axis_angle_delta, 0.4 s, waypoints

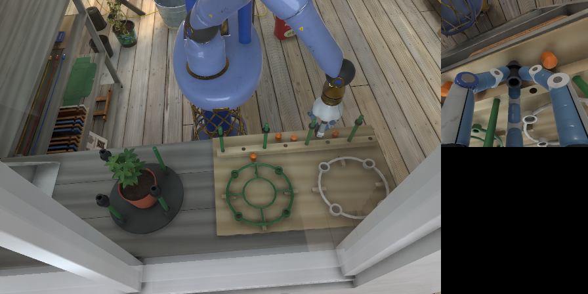R 345 367 53, 0 0 -100, 78 63 0, 14, tips 0 -16 146, 13 8 146, -13 8 146. Base. Camera 920 60 887, -54 -3 -84, 5 100 -7

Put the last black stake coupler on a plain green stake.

position: -1.1 -0.9 7.6; rotation: -0.74 -0.67 -0.02 0.7; gripper: 0.0; thumb: 0.0 0.9 -0.4; index: -1.1 -0.7 -0.7; middle: 1.2 -0.7 -0.6
base: 0.0 0.0 0.1
